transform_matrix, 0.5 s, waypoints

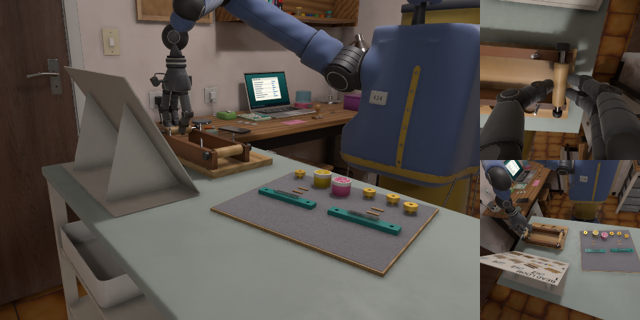R 686 -410 78, 1 0 -100, -2 -100 0, 20, tips 0 -22 176, 15 21 177, -15 20 178. Base. Camera 1281 591 319, -62 -73 -29, -76 64 0
matrix: 1.000 -0.021 0.014 0.686 -0.021 -1.000 0.002 -0.410 0.014 -0.002 -1.000 0.078; gripper: 0.020; thumb: 0.000 -0.022 0.176; index: 0.015 0.021 0.177; middle: -0.015 0.020 0.178
base: 0.000 0.000 0.000

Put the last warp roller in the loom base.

matrix: 1.000 -0.021 0.015 0.686 -0.021 -1.000 0.002 -0.409 0.015 -0.003 -1.000 0.066; gripper: 0.006; thumb: 0.000 -0.006 0.170; index: 0.015 0.010 0.174; middle: -0.015 0.007 0.174
